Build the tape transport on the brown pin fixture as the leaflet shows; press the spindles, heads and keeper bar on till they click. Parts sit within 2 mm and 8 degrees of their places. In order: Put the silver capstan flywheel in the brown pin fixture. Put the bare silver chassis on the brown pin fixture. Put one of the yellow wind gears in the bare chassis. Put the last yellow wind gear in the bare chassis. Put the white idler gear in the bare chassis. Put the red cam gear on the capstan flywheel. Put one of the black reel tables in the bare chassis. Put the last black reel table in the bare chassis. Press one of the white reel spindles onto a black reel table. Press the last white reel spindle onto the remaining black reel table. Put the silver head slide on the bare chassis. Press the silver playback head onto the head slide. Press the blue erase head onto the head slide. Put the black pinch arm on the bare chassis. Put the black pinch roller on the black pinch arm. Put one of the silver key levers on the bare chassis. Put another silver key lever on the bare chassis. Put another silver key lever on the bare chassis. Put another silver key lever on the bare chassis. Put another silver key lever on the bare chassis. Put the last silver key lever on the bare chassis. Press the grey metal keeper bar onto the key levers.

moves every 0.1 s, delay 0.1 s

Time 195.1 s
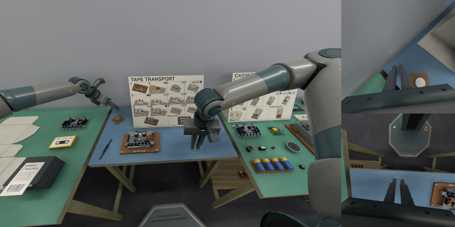C543 R528621317499600500400499502015e609533328 L406630400526588539583500444013e354551297

R506522499
R502520499
R501518499500500500500
R500512499
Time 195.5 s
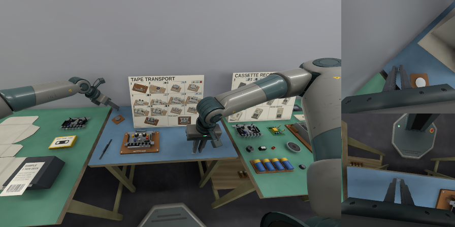C543 R531629316500600500400500497015e612539327 L407630400526588539583500444013e355551297

R500506499
hold
hold
hold
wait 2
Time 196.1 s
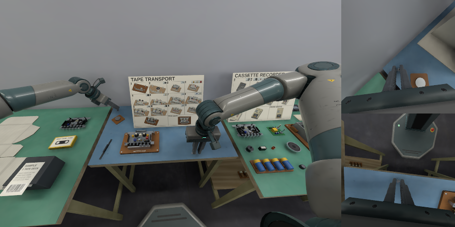C543 R530631316500600500400500497015e611542328 L407630400526588539583500444013e355551297

hold
R500503499
R500506500500500500495
R500509500
R500508500
hold
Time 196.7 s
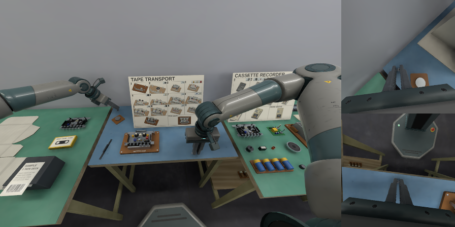C543 R530633316500600500400500497010e611543328 L407630400526588539583500444013e355551297

R501502499
hold
hold
hold
R500499499500500500490
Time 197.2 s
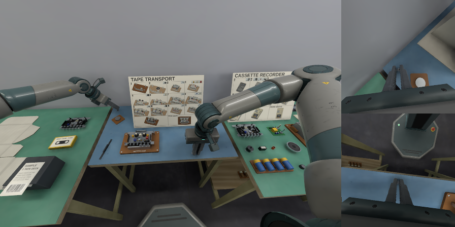C543 R530634317500600500400500497010e611545328 L407630400526588539583500444013e355551297

hold
hold
hold
R501500499
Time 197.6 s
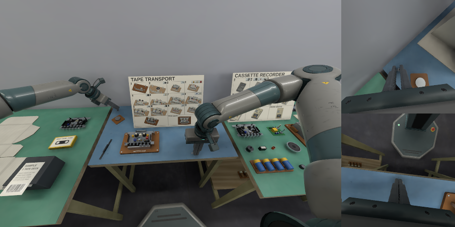C543 R530634317500600500400500497001e611545328 L407630400526588539583500444013e355551297

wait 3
R501489499
R500477499e500482498
R498466500501501500500e498473498
R492462500500505500500e493472500
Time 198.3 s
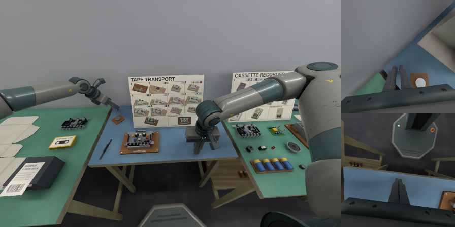C543 R530630316500600500400500497001e611542328 L407630400526588539583500444013e355551297

R475467501500515500500e476475509
R457476503500526500500e456483519
R442487504500534500500e438489525
R434493505500539500500e430494525
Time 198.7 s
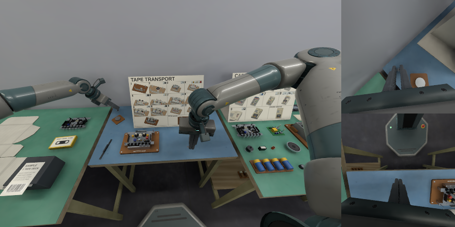C543 R520620318500600500402500517001e604533331 L406630400526588539583500444013e354551298

R432498504500541500500e427496521
R431498504501541501500
R431499504501541501500
R431498504501541501500
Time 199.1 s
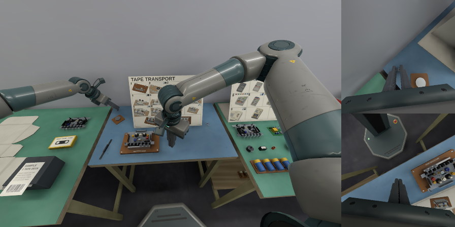C543 R497619320501600500421501562001e579531339 L407630400526588539583500444013e355551297

R432499504500542501500
R432499504501541501500
R435499504501540501500e439500497
R440499504501536501500e443499494
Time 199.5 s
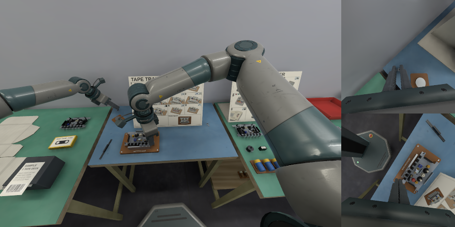C543 R470619322501600499466501594001e549531341 L407630400526588539583500444013e355551297

R452501504501529501500
R466504503501521501500
R482509502501512501500
R493513501
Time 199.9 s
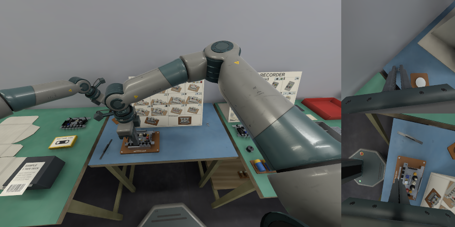C543 R456620323501600500494500600001e537532339 L407630400526588539583500444013e355551297

R499510499
R501505499
hold
hold
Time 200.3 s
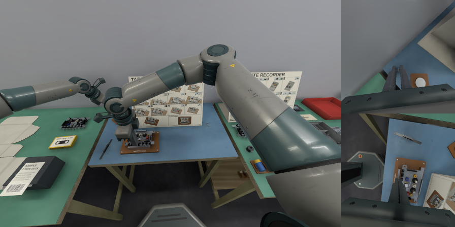C543 R455623323501600500496500600001e536533339 L407630400526588539583500444013e355551297

R501499500500500501500
hold
R501499499
hold
hold
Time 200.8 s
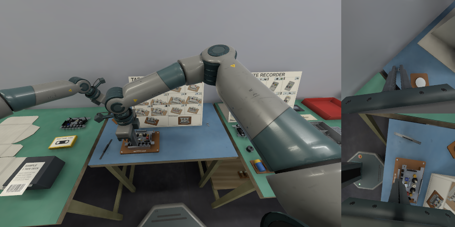C543 R455623323500600500496500600001e536534339 L407630400526588539583500444013e355551297

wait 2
R502500499
R502501499
R502502499
R501503499
R501503499
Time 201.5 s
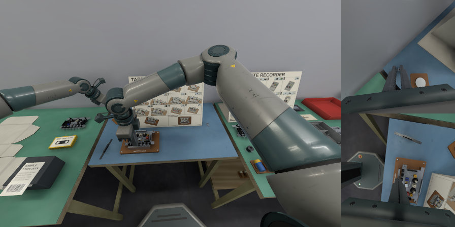C543 R456624323500600500496500600001e536534340 L407630400526588539583500444013e355551297

R501504499
R501504499
R501504499
R501503499
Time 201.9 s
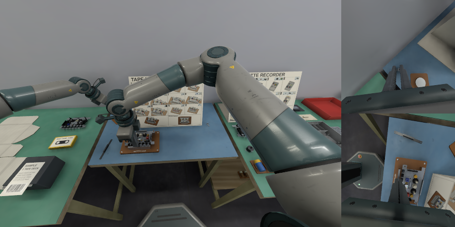C543 R456625323500600500496500600001e536535340 L407630400526588539583500444013e355551297

hold
hold
hold
R501499499500500500510
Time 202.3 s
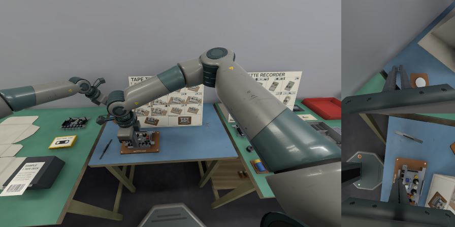C543 R456626323500600500496500600001e536536340 L407630400526588539583500444013e355551297

R501499499500500500507
hold
hold
hold
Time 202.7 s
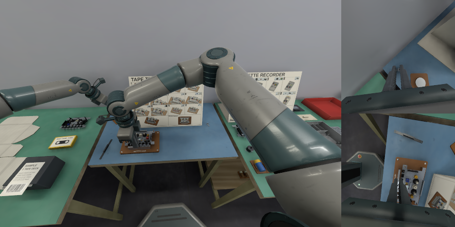C543 R456626323500600500496500600006e536536340 L407630400526588539583500444013e355551297

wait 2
R502487499500501500500 L502502500
R506476500500504500500 L502506500500500500496
R520471503501515500500 L502508500
R537475506500528500503 L501508500
R550482509500538500500
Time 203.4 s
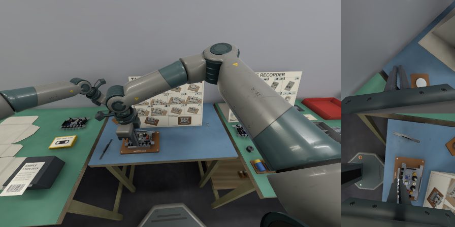C543 R458620324500600500501500600006e539532340 L407632400526588539583500444009e356552298

R556486510500543500500 L502502499500500500492
R558489509500544500500e555484499
R558490509500544499500e555483496
R558490509500545499500e556486494
